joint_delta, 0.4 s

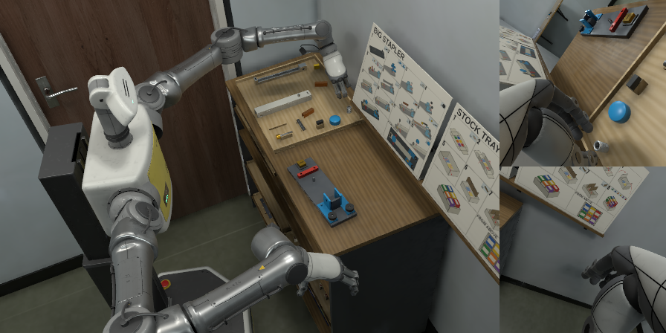R joints 49 104 -40 111 -91 58 -150, 532 -420 254, 0 0 -100, 100 -1 0, 104, tips 9 -10 133, 25 112 135, 7 113 135, -11 113 131. L joints 66 63 -59 55 123 -72 -90, 743 464 100, 25 1 -97, -11 99 -1, 23, tips 15 -31 134, 26 -70 135, 7 -70 135, -11 -43 71. Torso joints 713. Base. Camera 442 -1109 1428, -4 69 -72, 99 -9 -13

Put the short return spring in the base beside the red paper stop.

R500502500502501499501500 L555337541186437426359501t500500500i499500500m500500500r500500500 B500500500
